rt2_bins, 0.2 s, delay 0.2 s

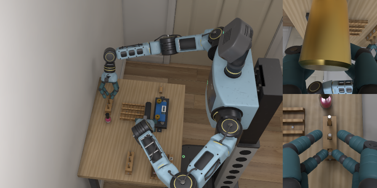R 599 -152 75, 2 55 -84, 100 -5 -1, 23, tips 19 -19 131, 19 20 131, -19 11 128, -19 -11 129. L 386 79 193, -5 -58 -81, 100 -4 -3, 0, tips 18 3 128, 19 -6 128, -19 -17 131, -19 17 131. Base. Camera 357 877 1606, 4 -56 -82, -100 -7 0

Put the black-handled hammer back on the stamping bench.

0 126 125 141 129 128 128 194 128 128 128 128 128 128 128 131 129 128 124 129 153 131 106 130 128 129 255 128 128 128 128 128 128 128 128 128 128 128 128 128 128 128
